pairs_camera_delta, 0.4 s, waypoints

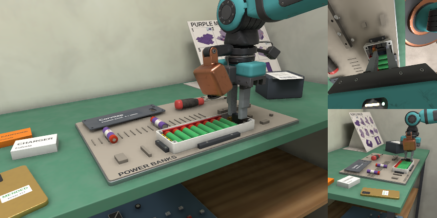R 176 6 601, 5 95 32, 48 26 -84, 24. Camera 1106, -5 -95 -32

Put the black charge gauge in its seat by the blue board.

position x=+0 y=+10 z=+3 rotation rx=+0.2 ry=+0.5 rz=+0.3 grip=-24
